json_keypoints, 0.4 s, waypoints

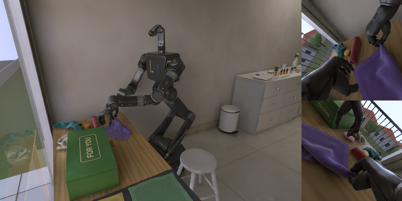R 474 -52 744, 1 -1 -100, 99 13 0, 0, tips 16 45 122, 20 61 126, 4 54 124, -12 51 122, -27 53 110. L 595 93 791, -1 0 -100, -41 91 0, 40, tips 15 -20 124, 21 -74 125, 4 -74 125, -13 -75 122, -28 -77 110. Base. Camera 1001 1274 1419, -53 -77 -35, -82 57 -1
{"right": {"points": [473.5, -51.2, 864.0, 464.2, -53.2, 743.9, 484.1, -50.7, 744.0], "thumb": [16.1, 44.6, 121.6], "index": [20.0, 60.5, 125.8], "middle": [4.2, 53.8, 123.6], "ring": [-12.5, 51.4, 121.8], "little": [-27.1, 53.3, 109.6]}, "left": {"points": [595.8, 92.5, 911.1, 582.3, 119.7, 791.2, 607.0, 65.4, 791.0], "thumb": [14.6, -19.8, 124.4], "index": [20.9, -74.3, 125.4], "middle": [3.8, -74.5, 125.3], "ring": [-12.7, -74.6, 122.1], "little": [-28.0, -76.6, 109.5]}, "base": [0.0, 0.0, 0.000]}

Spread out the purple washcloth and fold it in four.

{"right": {"points": [472.2, -50.7, 863.9, 462.8, -52.6, 743.9, 482.7, -50.1, 744.0], "thumb": [18.6, 65.9, 110.8], "index": [19.7, 41.4, 118.5], "middle": [4.6, 48.9, 121.4], "ring": [-12.5, 52.1, 121.8], "little": [-27.0, 53.9, 109.6]}, "left": {"points": [598.4, 84.0, 897.6, 586.9, 111.4, 777.5, 609.6, 56.1, 777.6], "thumb": [14.8, -20.4, 124.4], "index": [20.9, -74.4, 125.4], "middle": [3.8, -74.5, 125.2], "ring": [-12.6, -74.7, 122.1], "little": [-27.9, -76.0, 109.5]}}
